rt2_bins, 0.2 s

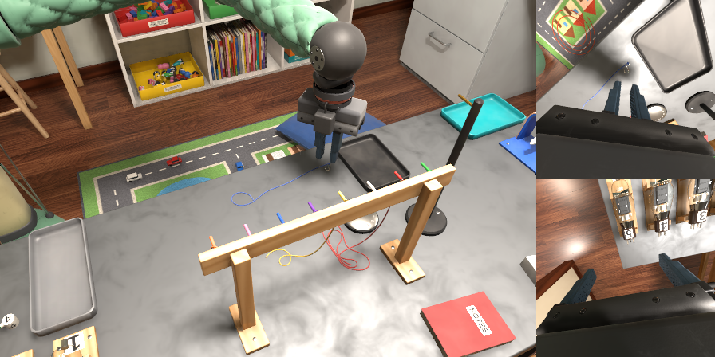R 885 53 178, 0 0 -100, 0 100 0, 110. L 564 904 56, 6 -1 -100, 77 64 4, 17. Camera 1037 585 586, -63 26 -73, 40 92 -1

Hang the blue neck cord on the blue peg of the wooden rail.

0 128 128 128 128 128 128 0 126 129 120 129 137 120 215
